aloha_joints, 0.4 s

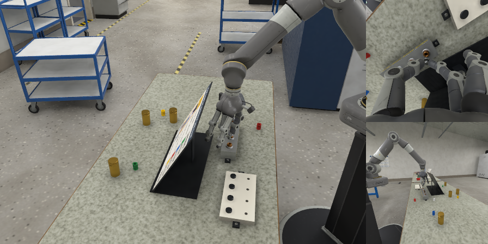R joints 37 34 6 103 -18 51 -55, 524 -291 125, 0 0 -100, 97 22 0, 7, tips 0 -17 175, 30 95 176, 0 13 178, -30 97 176. Torso joints 856. Base. Camera 1185 576 854, -39 -75 -54, -88 47 -2
[0.644, 0.596, 0.106, 1.790, -0.319, 0.888, -0.955, 0.04, 0.000, -0.017, 0.175, 0.030, 0.095, 0.176, 0.000, 0.013, 0.178, -0.030, 0.097, 0.176, 0.856, 0.000, 0.000, 0.000]

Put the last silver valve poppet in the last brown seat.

[0.647, 0.603, 0.108, 1.801, -0.310, 0.858, -0.946, 0.00, 0.000, -0.010, 0.173, 0.030, 0.096, 0.176, 0.000, 0.002, 0.173, -0.030, 0.098, 0.175, 0.856, 0.000, 0.000, 0.000]
